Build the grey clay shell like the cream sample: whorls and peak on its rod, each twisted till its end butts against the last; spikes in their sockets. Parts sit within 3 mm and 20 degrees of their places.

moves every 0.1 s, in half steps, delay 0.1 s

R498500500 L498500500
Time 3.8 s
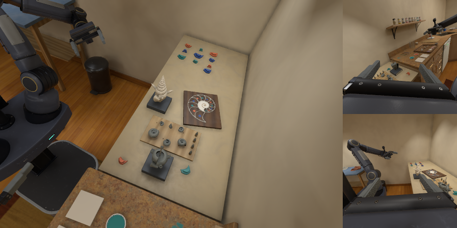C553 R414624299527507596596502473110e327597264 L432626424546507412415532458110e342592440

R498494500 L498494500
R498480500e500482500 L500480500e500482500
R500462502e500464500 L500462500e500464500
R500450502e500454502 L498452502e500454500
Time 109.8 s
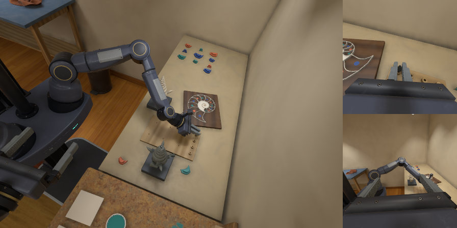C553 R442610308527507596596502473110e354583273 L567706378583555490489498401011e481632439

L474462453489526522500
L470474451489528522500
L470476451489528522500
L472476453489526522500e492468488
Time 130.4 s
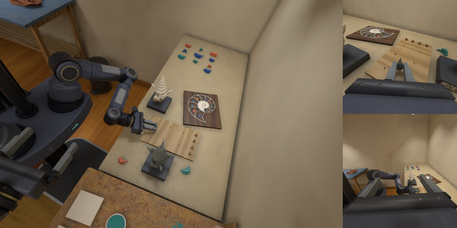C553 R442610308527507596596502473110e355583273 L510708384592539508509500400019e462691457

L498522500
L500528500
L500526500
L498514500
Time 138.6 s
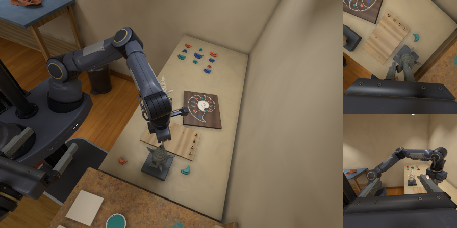C553 R442610308527507596596502473110e354583273 L515664342516598513538507408020e473606405

L499510480500430500500
L499508480500436500500
L497506486500456500500
L498504492500472500500
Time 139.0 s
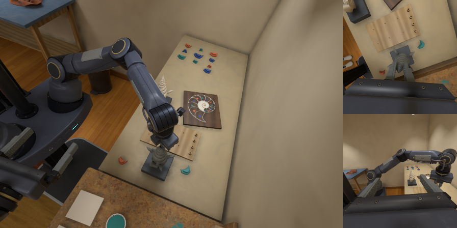C553 R442610308527507596596502473110e354583273 L515666338508598519573507432020e473609396

L498500498500486498500
hold
hold
hold
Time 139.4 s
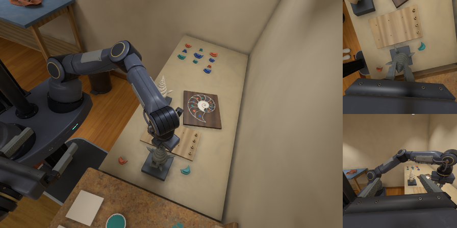C553 R442610308527507596596502473110e354583273 L515666337508598519577506437020e473609395

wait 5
L500500504
hold
hold
hold
L496506502500492502500
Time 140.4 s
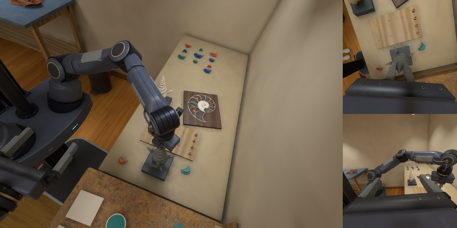C553 R442610308527507596596502473110e354583273 L516666337508598519577506437020e473610395

L496514502500486502500
L498514502
L500508502498502500500
L500508500498520500500
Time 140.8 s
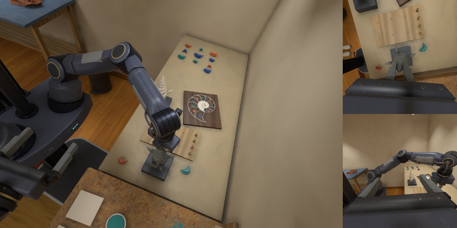C553 R442610308527507596596502473110e354583273 L515668337505598520581507442020e474611394

L500508500500536500500
L498508500500544500500
L498502500500544500500
L498502500500546502500
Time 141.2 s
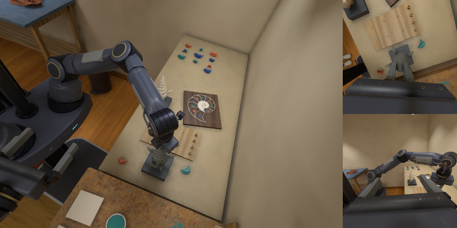C553 R442610308527507596596502473110e354583273 L516669337510598517564506424019e474610397

L498502500500544502500
L498502502500536500500
L498502502500526500500
hold
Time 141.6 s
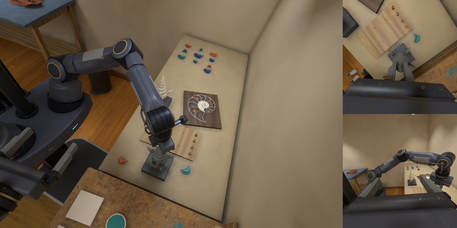C553 R442610308527507596596502473110e354583273 L516669336515598514541507409019e474609399

hold
L496502504500502500500
hold
hold
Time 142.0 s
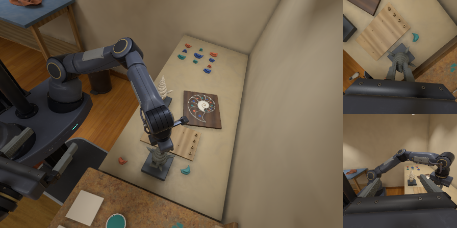C553 R442610308527507596596502473110e354583273 L516669336515598513538506408019e474609400

L496502504500502502515
L496502504500502502510
hold
hold
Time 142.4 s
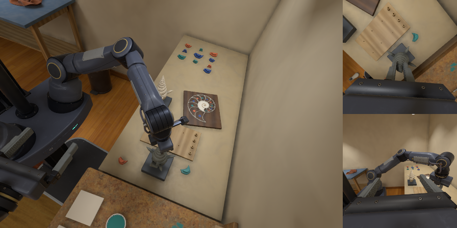C553 R442610308527507596596502473110e354583273 L516669336515598513537506407020e474609400

hold
L498500502500500500500
hold
hold
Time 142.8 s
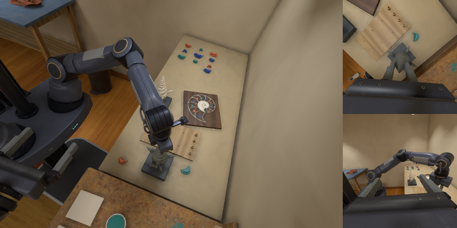C553 R442610308527507596596502473110e354583273 L516669336514598513537507407029e474609400

hold
hold
L498482502500500500504
L498464500500500500510
L496446498500500498500
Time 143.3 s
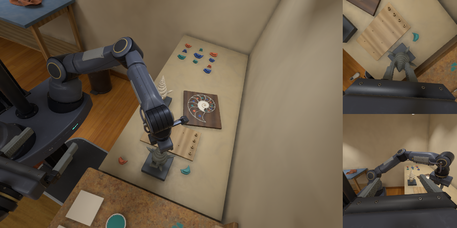C553 R442610308527507596596502473110e354583273 L516666336514598513537507407036e474608399

L492442496502498496509
L484464489505492486500
L473498481513486473508e487490470
L461530472520478459500
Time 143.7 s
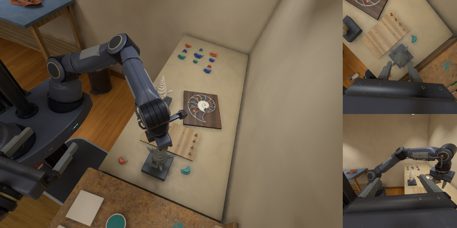C553 R442610308527507596596502473110e354583273 L513659334523595518543507410053e471604396

L455550466526472449505
L457560468526470447500
L463556473522474451500
L473542483517482463500
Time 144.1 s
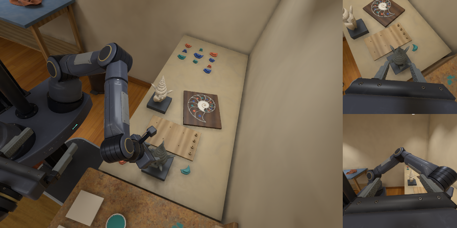C553 R442610308527507596596502473110e355583273 L504671327549577541562502421058e465607378

L484524493511488478500
L494510500
L496504502500498498503
hold
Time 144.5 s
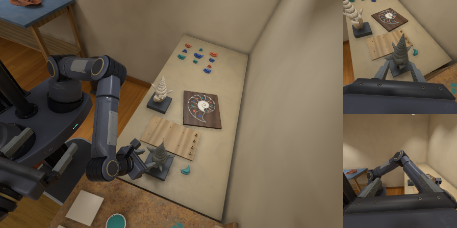C553 R442610308527507596596502473110e355583273 L502674325554569547566499425058e463610372

L498498502500500500500
hold
hold
hold
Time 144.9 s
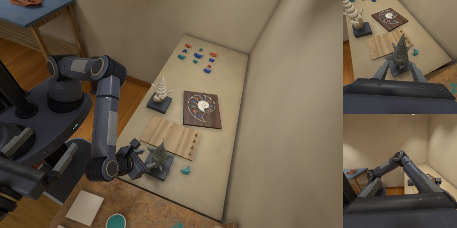C553 R442610308527507596596502473110e354583273 L502674325554569548566500425061e463610372

hold
hold
hold
hold
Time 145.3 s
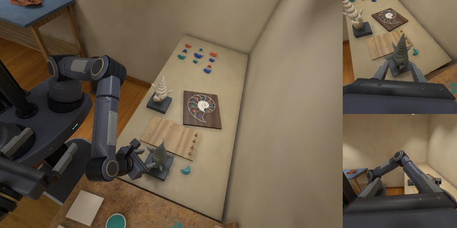C553 R442610308527507596596502473110e354583273 L502674325554569547566500425061e463610372

hold
hold
hold
hold
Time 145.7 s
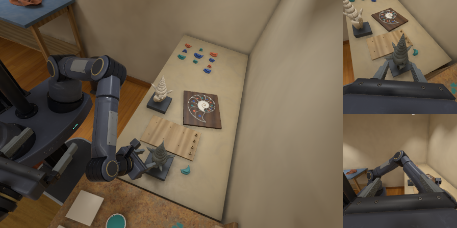C553 R442610308527507596596502473110e355583273 L502674325554569547566500425061e463610372

done
